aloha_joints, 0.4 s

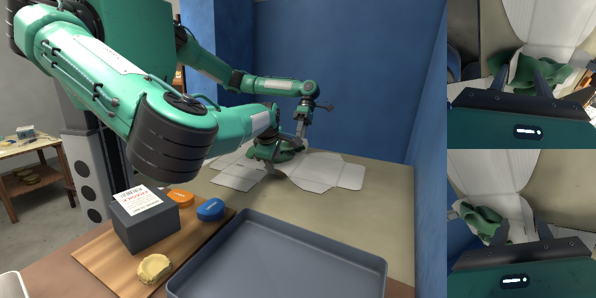R joints 66 22 -94 103 -120 52 -80, 505 84 59, 13 49 -86, -22 -83 -51, 50. L joints 38 52 -43 82 91 -86 2, 576 361 57, -12 -49 -86, -22 -84 50, 50. Torso joints 694. Base. Camera 579 -649 396, -30 88 -37, 95 31 -3
[0.670, 0.912, -0.750, 1.436, 1.595, -1.503, 0.028, 0.45, 1.146, 0.384, -1.643, 1.795, -2.101, 0.910, -1.396, 0.46, 0.694, 0.000, 0.000, 0.000]

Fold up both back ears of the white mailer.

[0.659, 0.892, -0.748, 1.525, 1.622, -1.492, 0.126, 0.45, 1.147, 0.294, -1.614, 1.719, -2.094, 0.888, -1.393, 0.46, 0.694, 0.000, 0.000, 0.000]
